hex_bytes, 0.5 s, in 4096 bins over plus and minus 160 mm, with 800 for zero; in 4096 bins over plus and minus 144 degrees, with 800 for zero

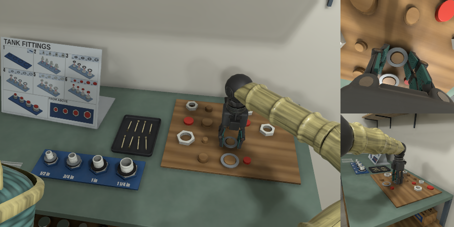R 205 835 780, 0 100 0, 99 0 -15, 50. Base. Camera 869, -1 67 74, 100 1 0

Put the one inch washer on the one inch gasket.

7FA7FD77B80080080099E800800800
